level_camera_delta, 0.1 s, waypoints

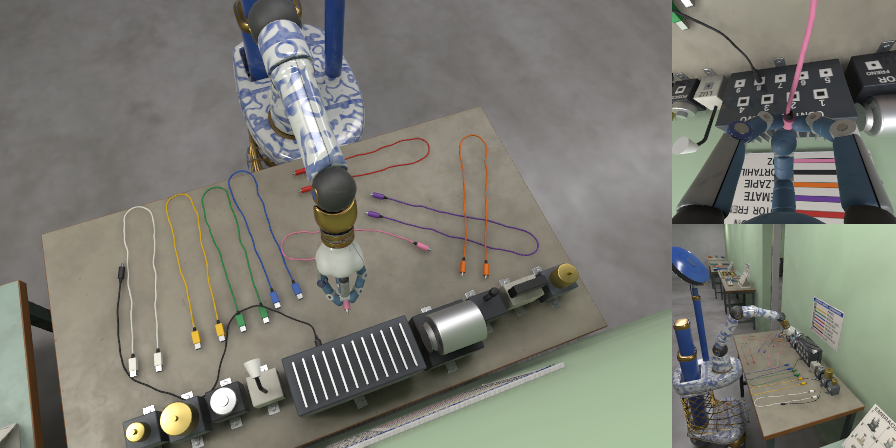R 36 911 232, 9 84 -53, 93 -27 -27, 13, tips 0 -7 146, 10 13 142, 18 -10 95. Base. Camera 1086, 2 92 40, 100 -2 0

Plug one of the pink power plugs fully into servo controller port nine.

R436537484499491500488t500512493i488484490m500500500 B500501500
